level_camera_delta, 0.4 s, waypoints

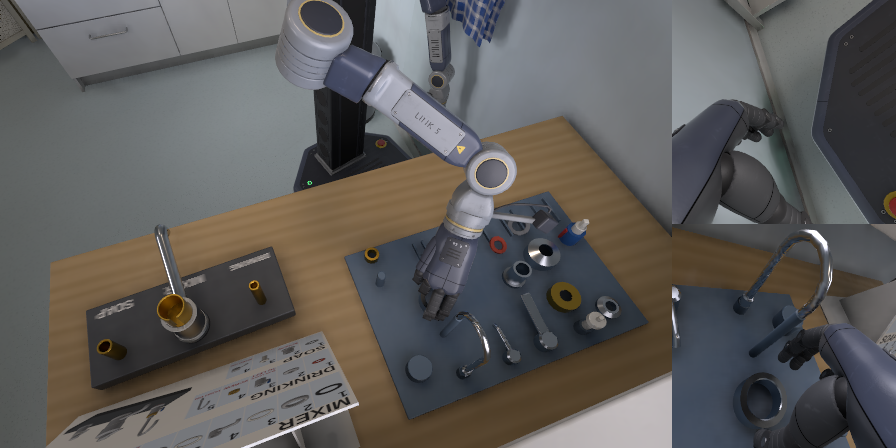R 182 642 236, 0 100 0, -42 0 -91, 72, tips 15 3 124, 24 90 125, 6 91 125, -10 41 66, -21 39 60. L 324 1070 1029, -28 87 40, -50 -49 72, 96, tips 15 12 123, 21 -106 124, 4 -106 125, -13 -107 122, -28 -104 102. Base. Camera 1505, 0 86 50, 100 0 0

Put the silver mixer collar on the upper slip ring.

R500532500500492500499i500500500m500500500r500500500l500500499 L500500500 B500500500
